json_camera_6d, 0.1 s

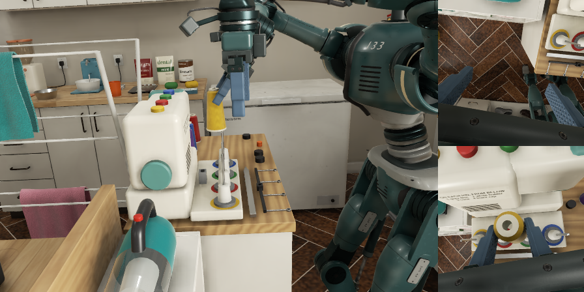R -7 -127 1003, -52 83 22, -13 -33 94, 40. L 40 -80 675, 6 94 33, 14 -33 93, 110. Base. Camera 480, -5 -94 -33
{"right": {"position": [-0.007, -0.127, 1.003], "rotation": [-0.845, -0.459, -0.274, -0.125, -0.328, 0.936], "gripper": 0.040}, "left": {"position": [0.040, -0.080, 0.675], "rotation": [-0.989, 0.008, 0.147, 0.136, -0.334, 0.933], "gripper": 0.110}, "base": [0.000, 0.000, 0.000]}

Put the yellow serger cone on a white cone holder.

{"right": {"position": [-0.002, -0.109, 0.951], "rotation": [-0.840, -0.462, -0.285, -0.140, -0.322, 0.936], "gripper": 0.035}, "left": {"position": [0.040, -0.080, 0.675], "rotation": [-0.989, 0.008, 0.147, 0.136, -0.334, 0.933], "gripper": 0.110}, "base": [0.000, 0.000, 0.000]}
